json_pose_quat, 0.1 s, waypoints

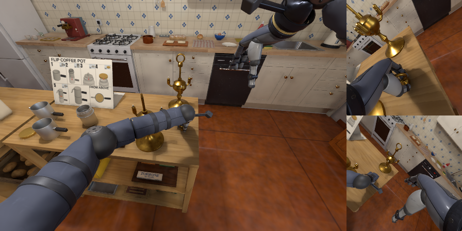R 491 -251 383, 0 0 -100, 100 0 0, 96, tips 15 -12 123, 21 106 124, 4 106 125, -13 107 122, -28 104 102. L 625 -118 18, 0 0 -100, -100 4 0, 20, tips 15 -28 125, 21 -62 126, 4 -64 125, -12 -59 122, -28 -61 109. Base. Camera 133 -9 560, 74 -8 -67, -10 -99 0
{"right": {"position": [0.491, -0.251, 0.383], "rotation": [0.000, -0.707, -0.707, 0.000], "gripper": 0.096, "thumb": [0.015, -0.012, 0.123], "index": [0.021, 0.106, 0.124], "middle": [0.004, 0.106, 0.125], "ring": [-0.013, 0.107, 0.122], "little": [-0.028, 0.104, 0.102]}, "left": {"position": [0.625, -0.118, 0.018], "rotation": [0.002, -0.691, 0.723, 0.001], "gripper": 0.020, "thumb": [0.015, -0.028, 0.125], "index": [0.021, -0.062, 0.126], "middle": [0.004, -0.064, 0.125], "ring": [-0.012, -0.059, 0.122], "little": [-0.028, -0.061, 0.109]}, "base": [0.000, 0.000, 0.000]}

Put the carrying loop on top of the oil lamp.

{"right": {"position": [0.490, -0.251, 0.383]}, "left": {"rotation": [0.000, -0.689, 0.725, 0.000], "gripper": 0.003, "thumb": [0.016, -0.047, 0.119], "index": [0.020, -0.054, 0.123], "middle": [0.004, -0.059, 0.123]}, "base": [-0.001, 0.000, 0.001]}
